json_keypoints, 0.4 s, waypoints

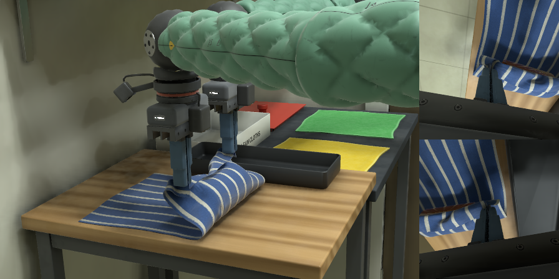R 542 419 946, 0 0 -100, 23 -97 0, 3. L 502 594 947, 0 1 -100, 23 -97 -1, 2. Camera -97 1258 1260, 61 -74 -28, -78 -62 -4
{"right": {"points": [542.4, 419.5, 1066.3, 539.4, 430.2, 946.3, 544.6, 408.2, 946.3]}, "left": {"points": [502.0, 593.7, 1066.6, 504.0, 583.6, 946.5, 499.1, 604.9, 946.6]}}

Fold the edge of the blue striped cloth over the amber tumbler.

{"right": {"points": [557.7, 423.3, 1023.6, 554.6, 435.9, 903.6, 560.6, 410.6, 903.7]}, "left": {"points": [517.6, 597.0, 1023.3, 520.0, 587.9, 903.2, 515.5, 607.4, 903.3]}}
